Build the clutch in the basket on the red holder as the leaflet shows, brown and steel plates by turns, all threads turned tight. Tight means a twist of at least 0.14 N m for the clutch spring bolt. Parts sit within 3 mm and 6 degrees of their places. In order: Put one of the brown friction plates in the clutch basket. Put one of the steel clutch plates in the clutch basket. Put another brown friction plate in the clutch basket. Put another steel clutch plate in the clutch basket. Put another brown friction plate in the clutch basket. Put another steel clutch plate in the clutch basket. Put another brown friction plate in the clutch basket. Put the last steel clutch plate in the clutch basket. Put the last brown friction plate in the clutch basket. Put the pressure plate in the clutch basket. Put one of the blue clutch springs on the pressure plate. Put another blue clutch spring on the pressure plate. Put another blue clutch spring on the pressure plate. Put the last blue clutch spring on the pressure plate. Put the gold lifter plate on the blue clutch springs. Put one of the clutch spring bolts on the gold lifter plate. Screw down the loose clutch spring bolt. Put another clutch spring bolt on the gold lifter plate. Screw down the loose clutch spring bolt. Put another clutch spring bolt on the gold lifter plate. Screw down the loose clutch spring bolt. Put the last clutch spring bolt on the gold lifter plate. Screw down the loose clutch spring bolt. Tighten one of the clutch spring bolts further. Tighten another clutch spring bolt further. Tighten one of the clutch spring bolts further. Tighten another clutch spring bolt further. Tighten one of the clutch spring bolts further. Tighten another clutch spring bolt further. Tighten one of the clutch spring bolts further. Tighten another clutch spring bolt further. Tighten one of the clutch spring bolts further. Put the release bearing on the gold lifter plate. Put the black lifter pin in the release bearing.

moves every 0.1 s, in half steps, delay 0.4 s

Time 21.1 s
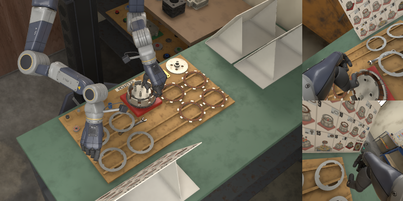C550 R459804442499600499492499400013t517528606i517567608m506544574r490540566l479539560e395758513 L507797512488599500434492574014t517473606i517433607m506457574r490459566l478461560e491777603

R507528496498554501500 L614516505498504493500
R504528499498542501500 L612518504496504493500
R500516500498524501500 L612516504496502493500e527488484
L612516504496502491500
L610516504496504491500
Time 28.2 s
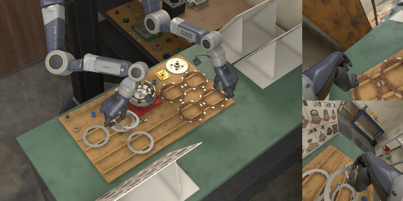C550 R473796470496600496421495439002t518533607i519555607m506545566r490542558l478541553e421753509 L583800513504600495440506580014t517473606i517433607m506457574r490460566l478461560e514767592

R533488594t500505497i500499500e558444498
R535494595t500504497i500497499e564460509
R535498595e568472518
R532500590502502500500e564482524
R527506576e554494525
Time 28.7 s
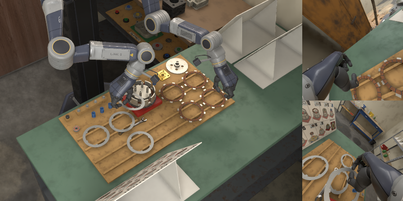C550 R479790491496600496421494439002t518534607i519555607m506545566r490542558l478541553e426730498 L583800513504600495440506580014t517473606i517433607m506457574r490460566l478461560e514767592

R518506554e537500519
R508502525
hold
R498498500
hold
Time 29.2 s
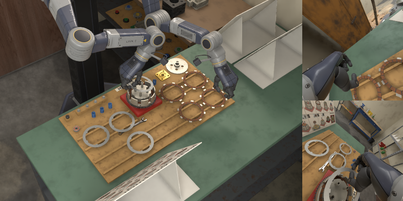C550 R487791514495600496421494440001t518534607i519555607m506545566r490542558l478541553e443724503 L583800513504600495440506580014t517473606i517433607m506457574r490460566l478461560e514767592

hold
R496518499509500488500e482498489
R495536497515500479500e464494479
R493544496515502479500e463506483
R494544499512502484500e469518491
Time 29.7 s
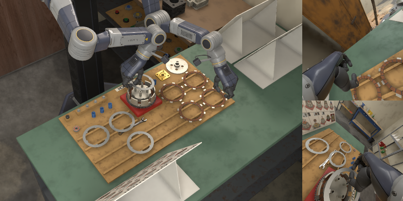C550 R488791515495600497421494440001t518534607i519555607m506545566r490542558l478541553e445724504 L583800513504600495440506580014t517473606i517433607m506457574r490460566l478461560e514767592

R496542499506500491500
R498536501
R500530502
R500526502
R498514501
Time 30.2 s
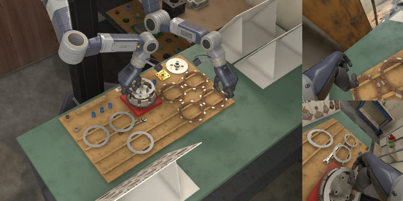C550 R487801515510599508420513441001t518534607i519555607m506545566r490542558l478541553e437725501 L583800513504600495440506580014t517473606i517433607m506457574r490460566l478461560e514767592

hold
hold
hold
hold
Rt500503498i500499500l500500501
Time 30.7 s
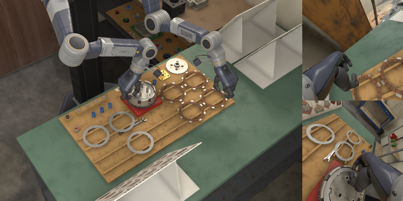C550 R487808515510599508421513441001t518534607i519554607m506545566r490542558l478541553e437729502 L583800513504600495440506580014t517473606i517433607m506457574r490460566l478461560e514767592

Rt499499499i499504500m500499503r500500502l501499503
Rt499495501i498510501r500500504l500499503
Rt499493500i498511501m500499507r500499503
Rt500494500i499508501r500500502l500500502
Rt500496500m500500505r500500502
Rt500499500i500501500r500500502l501500502
Rr500500502
Rt500501500r500500502l500500502
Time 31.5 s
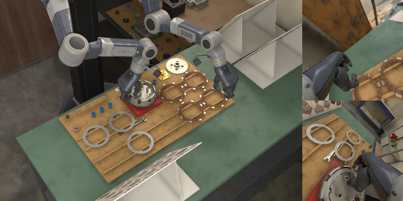C550 R487808515510599508421513441009t517530607i518563608m506543570r490541562l478540556e437729502 L583800513504600495440506580014t517473606i517433607m506457574r490460566l478461560e514767592

hold
Rr500499501
Rr500499501
hold
R500484500 L489502495
R500454500e500476492 L472510481
R491428494500494500500e490458483 L453520466500500498500
R476412482498486501500e473450477 L435528456
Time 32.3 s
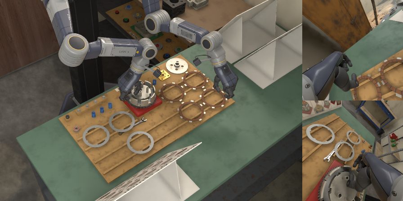C550 R487808515510599508421513441013t517527607i517567608m506543575r490540566l478539559e437729502 L583800513504600495440506580014t517473606i517433607m506457574r490460566l478461560e514767592

R454430460497472503500e447448471 L428532450
R431472438497454503500e415450467 L428536448
R416506422495444503500e392458472 L440536457
R412520419493442502500e385464483 L461534474
R414524422491442502500e384462493 L480526489e497496495
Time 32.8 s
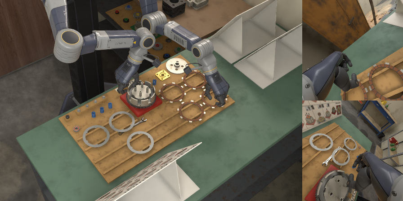C550 R486794513510599508424513436013t517527607i517567608m506543575r490540566l478540559e433721498 L574804506504600495440507580014t517473606i517433607m506457574r490460566l478461560e510768591

R415526424491442502500e384460505 L492512498e499498498
R415526424491442502500e385462516
R415526424491442502500e391462525
R420524429494446501500e399476533
R432520440496454501500e404504539
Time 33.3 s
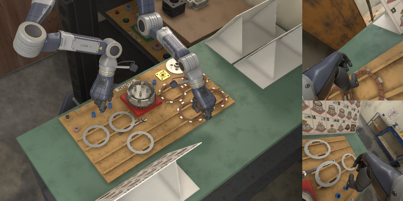C550 R461795490503600506470506405013t517527607i517567608m506543575r490540566l478540559e405709492 L561814496504600495440507580014t517473606i517433607m506457574r490460566l478461560e506768589

R454514460496468501500e429518532
R481504483496486499500e470512515
R497498497e495504503
Re502500499
R501498502
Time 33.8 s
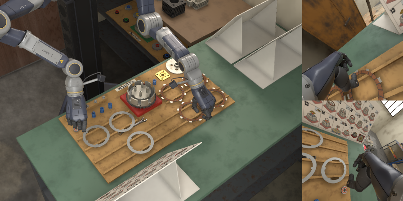C550 R440802471499600501518501402013t517527607i517567608m506543575r490540566l478540559e375702499 L560814496504600495440507580014t517473606i517433607m506457574r490460566l478461560e506768589

hold
L499508504
L499526504500498500500
L501536504
L501534502
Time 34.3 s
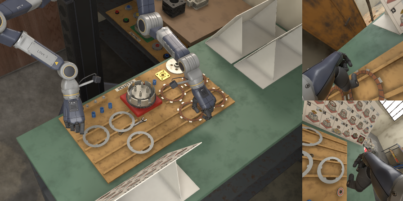C550 R439802469500600500522500402013t517527607i517567608m506543575r490540566l478540559e371703501 L561814496504600495440507580014t517473606i517433607m506457574r490460566l478461560e506767589

L501522502498500500500
hold
L499504504
hold
hold
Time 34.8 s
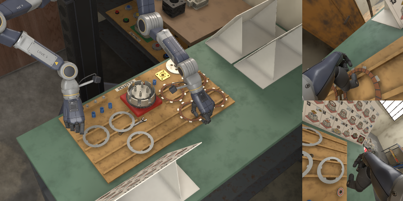C550 R439802469500600500521500402013t517527607i517567608m506543575r490540566l478540559e371704501 L561821496504600495439507579014t517473606i517433607m506457574r490460566l478461560e506767589

Lt500496501i500505500
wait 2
Lt501498500i501505500
hold
Lt500498500i500505500
Lt500501500i500501499
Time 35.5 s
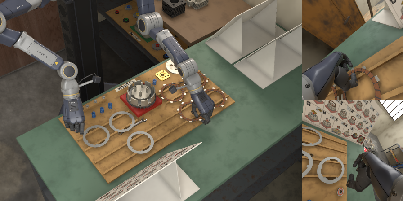C550 R439802469500600500521500402013t517527607i517567608m506543575r490540566l478540559e371704501 L561821496505600494439507579009t517470606i518437608m506457574r490460566l478461560e506767589

Lt500498499i500503498m500500499r500500499l501500498
Lt501496498i501505496m500500497r500500497
Lt501495498l501500497
Li501506497m500500497r500500497
Lm500500497r500500497l501500497
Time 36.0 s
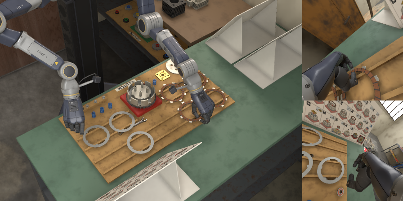C550 R439802469500600500521500402013t517527607i517567608m506543575r490540566l478540559e371704501 L561822496505600494439507579006t517469606i518440608m506457574r490460566l478461560e506768589

Lm500500497r500500497
Lt500497499m500500497r500500497l500500498
Lm500500497r500499497l500500498
L499498504
L499490504i501507496m500500497r500499498l500499498
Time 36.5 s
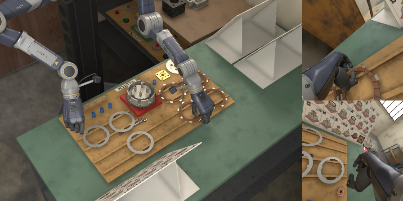C550 R439802469500600500521500402013t517527607i517567608m506543575r490540566l478540559e371704501 L561822496505600494439507579005t518468606i518439608m506457570r490460562l479461556e506768589

L497478503
L493464504
L479450509t500496497i501506497m500499499r499499499l500499499
L462434513
L451426517
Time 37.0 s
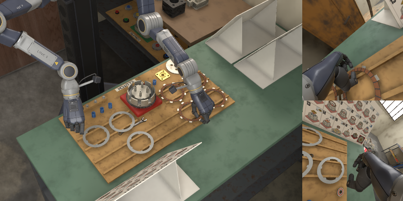C550 R439802469500600500521500402013t517527607i517567608m506543575r490540566l478540559e371704501 L561821496504600495439507579005t518468606i518439608m506457565r490459558l479460553e506768589

L446428518i501505498m500499499r500498499l500499499
L444430518
L442432519
L435444521
L426460525
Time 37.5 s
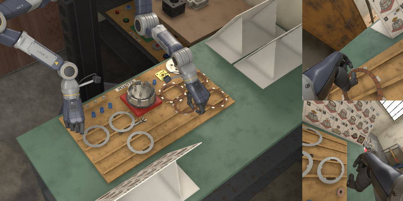C550 R439802469500600500521500402013t517527607i517567608m506543575r490540566l478540559e371704501 L554809498505600494439508579006t518468607i518440607m506456563r490458557l478459551e502771592

L417476527
L413490528
L413498528
L415500527
L424502525
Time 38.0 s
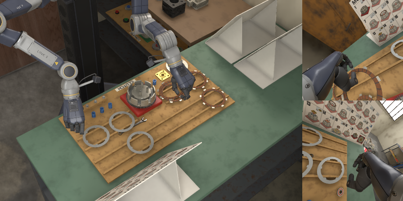C550 R439802469500600500521500402013t517527607i517567608m506543575r490540566l478540559e371704501 L535791503505600494439508579006t518468607i518440607m506455562r490457556l478458551e496774596

L435506521
L457506516
L482504508
hold
hold
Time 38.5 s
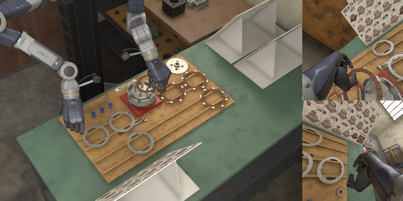C550 R439802469500600500521500402013t517527607i517567608m506543575r490540566l478540559e371704501 L512790510505600494439508579006t518468607i518440607m506455562r490457556l478458551e490777604

hold
hold
hold
L501496504
hold
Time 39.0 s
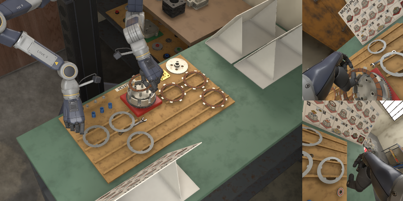C550 R439802469500600500521500402013t517527607i517567608m506543575r490540566l478540559e371704501 L506791512505600494439507579006t518468607i518440607m506455562r490457556l478458551e489778606

hold
L501500502
hold
L501502502501500502500t500495496i501505499
L501516502504502511500
L502532500506502520500
L502544500506502520500
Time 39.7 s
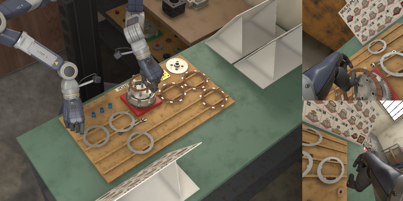C550 R439802469500600500521500402013t517527607i517567608m506543575r490540566l478540559e371704501 L506791512505600494439507579006t518468607i518440607m506455562r490457556l478458551e489778606

L501546502505502514500
L501542504504502507500
L500534502
L500530502
L499526504
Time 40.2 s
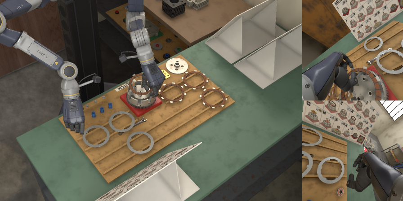C550 R439802469500600500521500402013t517527607i517567608m506543575r490540566l478540559e371704501 L506799512492600499440496580005t518467606i519439609m506455562r490457556l478458551e490778606

L501514504
hold
hold
L500498502t499498499i500505497
Lt500499499i500502499
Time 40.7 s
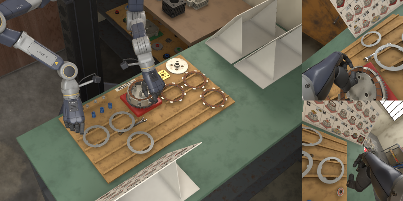C550 R439802469500600500521500402013t517527607i517567608m506543575r490540566l478540559e371704501 L506808512490599500441494580005t518467606i519439609m506455562r490457556l478458551e490779608

Lt500501500i500499500
Lt500502500i500497500
Lt500504500i500496500
Lt500505501i500495500
Lt499504500m500501505r500502504l501502503
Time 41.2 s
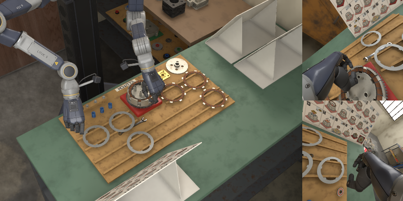C550 R439802469500600500521500402013t517527607i517567608m506543575r490540566l478540559e371704501 L506808512490599500441494580006t518467606i518439609m506455562r490457556l478458551e490779608

Lt499501500i499498499m500502507r500501503l500501503
Lm500501508r500502506l501502506
Lm500500506r500501504l500501503
Lm500500505r500500504l501502503
Lr500500502l501501503
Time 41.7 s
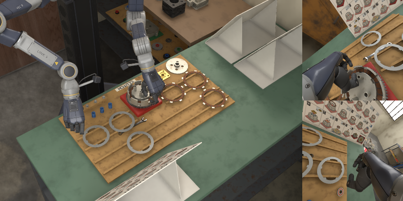C550 R439802469500600500521500402013t517527607i517567608m506543575r490540566l478540559e371704501 L506808512490599500441494580014t518473606i518433609m506456565r490458558l478459552e490779608

Lr500500502
R501500502500504500500 L501494502t500501500r500500502
R502504500498524500500 L501472502r500500502
R505510497498544501500 L504444501r500501501
R507514496498558501500e546546478 L514422503498500500500r500501501l500500501
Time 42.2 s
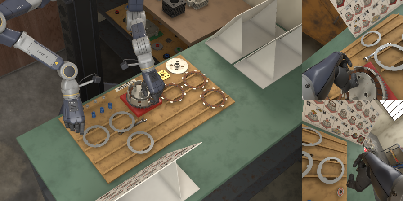C550 R439802469500600500521500402013t517527607i517567608m506543575r490540566l478540559e371704501 L506808512490599500441494580013t517472606i517433608m506457574r490459563l479461557e490779608

R507516496498564501500e555548478 L534416504
R507516496496566501500e558554483 L570446507499500498500
R507518496495568503500e561554486 L599486507499500496500
R508518494497566503500e564552491 L610512506499498494500
R508522494498564501500e561550496 L612524506498498493500
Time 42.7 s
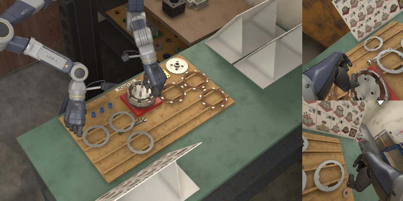C550 R440805468500600499492499400013t517527607i517567608m506543575r490540566l478540559e376711499 L507797512490600499441495580014t517473606i517433608m506457574r490460566l479461559e490777605

R505526497498556501500e553544500 L609530508498500493500
R504528499498542501500e545536502 L601532510497500495500
R502518500498522501500 L560518506
L519504505499498498500
hold
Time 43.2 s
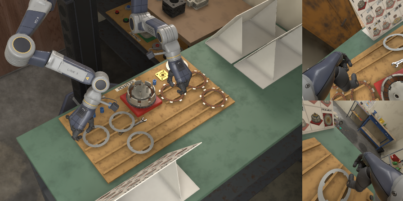C550 R442811466497600497430496429013t517527607i517567608m506543575r490540566l478540559e392725496 L536794513495600498440498580014t517473606i517433608m506457574r490460566l479461560e496776601

hold
R500498500500500500500
hold
L500500500
L500500500
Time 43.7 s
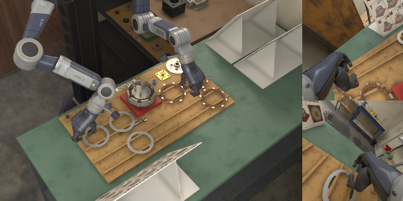C550 R443814466495600497421494439013t517527607i517567608m506543575r490540566l478540559e398730496 L547798514497600497440500580014t517473606i517433608m506457574r490460566l479461560e499775601

R499498504
hold
hold
hold
R500518502 L546514505499500498500
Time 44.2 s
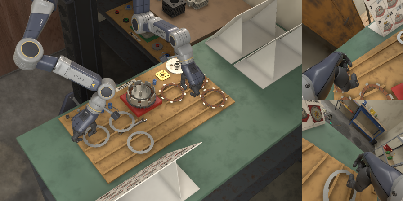C550 R443814465495600497421494440013t517527607i517567608m506543575r490540566l478540559e398730496 L547798514497600497440500580014t517473606i517433608m506457574r490460566l479461560e499775600

R500534502 L593528506497500495500
R501536502 L611534508497500495500
R504528501 L611534508497500495500
R501514502 L609536508498498493500
L601536508498498493500
L574536508497500495500
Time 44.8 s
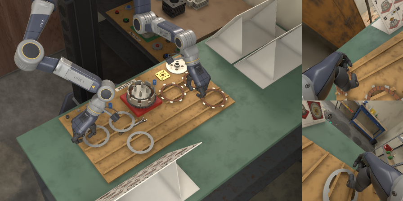C550 R442818466495600497421494440013t517527607i517567608m506543575r490540566l478540559e399733497 L557801514499600497440502580014t517473606i517433608m506457574r490460566l479461560e502774599

L548536507497500495500
L521522505
L505506503
hold
hold
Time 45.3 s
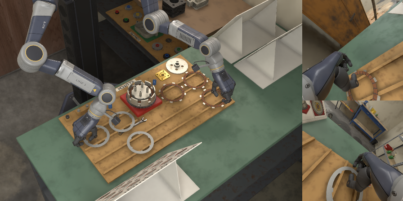C550 R443822466495600497421494439013t517527607i517567608m506543575r490540566l478540559e400735498 L583810515503600495439505579014t517473606i517433608m506457574r490460566l479461560e513769595

Rt500504500i500496500
Rt500505500i500495500
Ri500495500
Ri500495500 L500498502
Rt500501500i501495500
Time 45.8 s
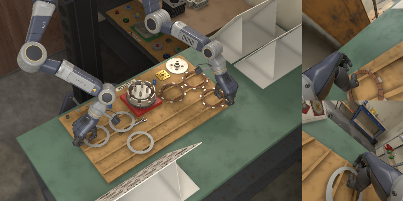C550 R443822466495600497421494439013t517527607i517567608m506543575r490540566l478540559e400735498 L587814516504600494440507579014t517473606i517433608m506457574r490460566l479461560e514768595

Rt500502500i501495500
Rt500503500i501495500
Rt500499499i500499499
Rt500501498i500497498m500500498r500500499l501500499
Rt501504497i501496497m500500497r500500497l501500497
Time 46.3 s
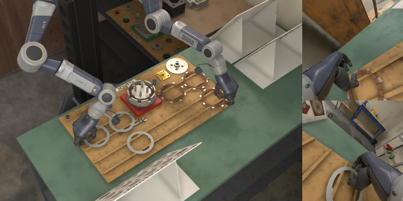C550 R443822466495600497421494439004t517532607i518559608m506543575r490540566l478540559e400735498 L587814516504600494440507579014t517473606i517433608m506457574r490460566l479461560e514768595

Rt501503498i501497498m500500497
Rt501503499i501496498m500500497r500500497l500500497
Rt500502500i500496499m500500497r500500497
Rm500500497r500500497l500500498
Rm500500497l500501498
R498500501
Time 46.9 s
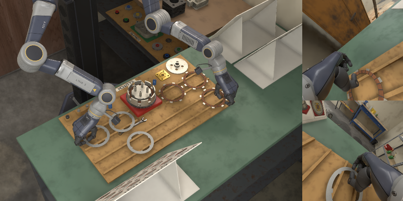C550 R443822466495600497421494439001t518534605i519557607m506543572r490540564l479540557e400735498 L587814516504600494440507579014t517473606i517433608m506457574r490460566l479461560e514768595

R498494501i501496498m500501498r500501499l500501499
R499484504
R508466510e502480492 L500498502
R518452521r500501499e504476491
R532442539e513478491
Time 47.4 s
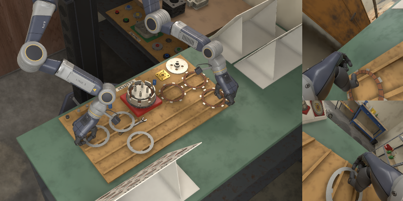C550 R443822465495600497421494439001t517534606i518557608m507543567r490540560l478540554e400735498 L587814516504600494440507579014t517473606i517433608m506457574r490460566l479461560e515768595

R545436552e525480492
R550434555e532484493
R550434555e536486494
R550436557e543482494
R550440559e553474494
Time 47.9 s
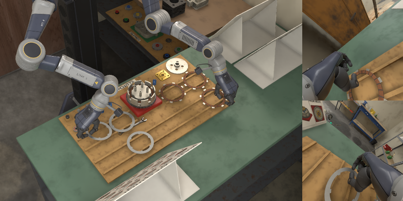C550 R447812470496600496421494439002t518534607i519555607m507544566r490541559l478541553e400730496 L587814516504600494440507579014t517473606i517433608m506457574r490460566l479461560e515769595

R555452563e569454494
R560464566i500499500e584444500
R563480571e594448510
R565492573e596448519
R565498573e598454530
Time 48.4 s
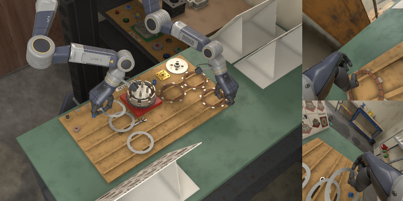C550 R460795486495600496421494439002t518533607i519555607m507544566r490541559l478541553e411725494 L587814516504600494440507579014t517473606i517433608m506457574r490460566l479461560e515768595

R563498571e594474539
R555502563e570494535
R542508549t500504497e552512531
R522506528
hold
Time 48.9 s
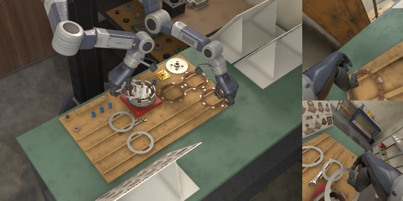C550 R478790505495600496421494440002t518533607i519555607m507544566r490541559l478541553e437711498 L587814516504600494440507579014t517473606i517433608m506457574r490460566l479461560e515769595

R498500501500500498500
hold
R498502500503500497500
R496516499509502490500
R495532497516504483500
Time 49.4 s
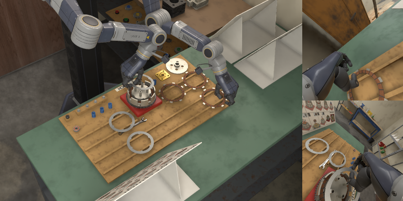C550 R488791516495600496421494440001t518534607i519556607m507544566r490541559l478541553e449711505 L587814516504600494440507579014t517473606i517433608m506457574r490460566l479461560e515768595

R495542497516504483500
R496544499512504486500
R498542501506502491500e492522498
R498538501e501516502
R498530500
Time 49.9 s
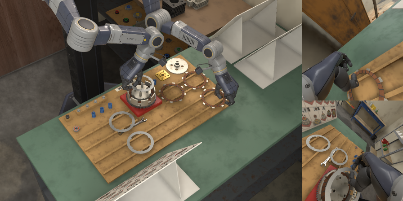C550 R488795515502600503419504441001t517534607i519556607m507544566r490541559l478541553e444713502 L587814516504600494440507579014t517473606i517433608m506457574r490460566l479461560e515768595

R500524500
R498514501
hold
hold
hold
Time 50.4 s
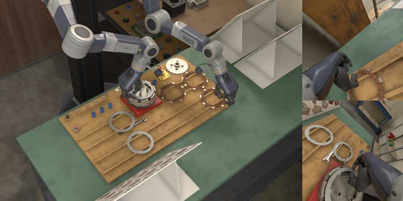C550 R488805515509599509419512443001t517534607i519556607m507544566r490541559l478541553e442719501 L587814516504600494440507579014t517473606i517433608m506457574r490460566l479461560e515769595

Rt500502498i500499500
Rt500499500i500499500
Rt500498500i500502500
Rt500497500i500503500
Rt500496501i499505500
Rt500493501i499509500m500500502r500500502l500500501
Rt500496499m500499505r500499504l500499504
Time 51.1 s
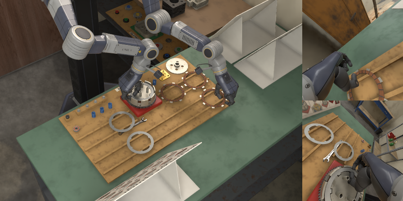C550 R488808515509599509419512443002t517534607i519556607m507544566r490541559l478541553e442720502 L587814516504600494440507579014t517473606i517433608m506457574r490460566l479461560e515769595

Rt500499499m500500505r500499505
Rm500500505r500499504l500500502
Rl500500502
Rm500500502r500500502
Rl501499502
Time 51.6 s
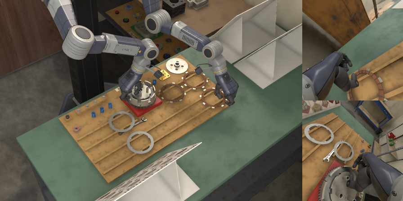C550 R488808515509599509419512443013t517526607i518565607m507544568r490541561l478541555e442720502 L587814516504600494440507579014t517473606i517433608m506457574r490460566l479461560e515769595

Rm500500501
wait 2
R500470502 L498516501
R499438498 L498534501
R494418482500490500500e479446483 L498536501
R489416469500482502500e475438484 L498526501e499496494
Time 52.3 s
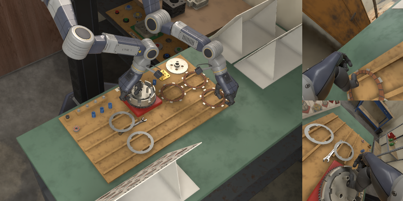C550 R488808515509599509419512443013t517527607i518566607m506544574r490540566l479539559e442720502 L587814516504600494440507579014t517473606i517433608m506457574r490460566l479461560e515769595

R489446477500488502500 L498512501
R496482493 L496504501
L498504501
Lt501500501
hold
